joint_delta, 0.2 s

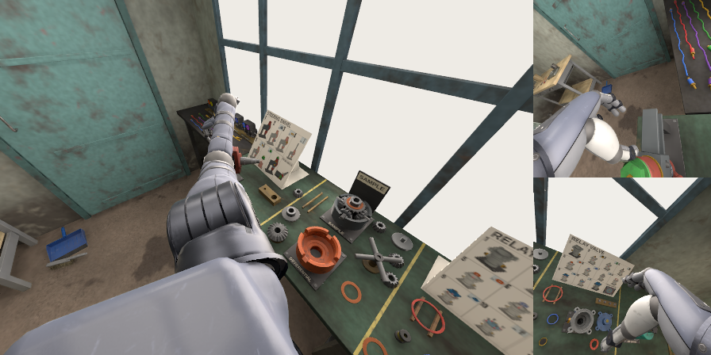R joints 106 47 -72 115 78 -98 65, 501 -166 473, 0 0 -100, 100 0 0, 96, tips 15 -12 123, 21 106 124, 4 106 125, -13 107 122, -28 104 102. L joints 10 63 57 48 -14 -93 62, 144 891 233, 0 0 -100, 73 -69 0, 62, tips 16 -9 125, 24 -87 125, 6 -87 125, -10 -41 66, -21 -39 59. Torso joints 731. Base. Head 68 43. Camera 82 77 695, 28 68 -68, 93 -38 0

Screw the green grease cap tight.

R500500500499500500499500 L552494429501501483530498t499497500i499503500m500503500r500500500l500500500 B500500500
